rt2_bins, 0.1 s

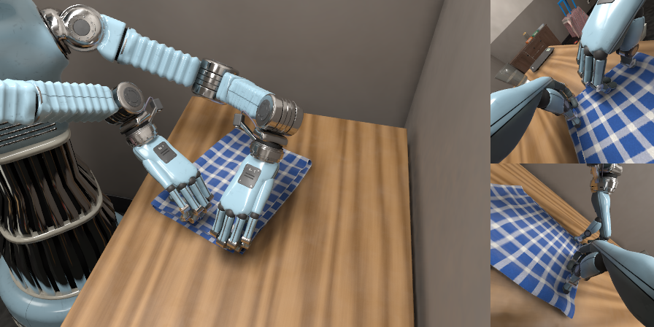R 468 241 23, -10 -11 -99, 90 42 -14, 39, tips 16 61 127, 25 117 127, 7 117 127, -12 118 122, -28 121 106. L 585 305 24, -8 21 -97, -41 88 22, 30, tips 16 -66 126, 25 -112 128, 7 -112 127, -11 -113 122, -27 -116 106. Camera 1103 -14 752, -62 40 -67, 53 85 2

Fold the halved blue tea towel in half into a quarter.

0 129 128 128 128 128 128 161 128 128 128 128 128 128 128 128 128 128 128 128 128 128 128 128 128 128 128 128 128 181 128 128 128 128 128 128 128 128 128 128 128 128 128 128 128
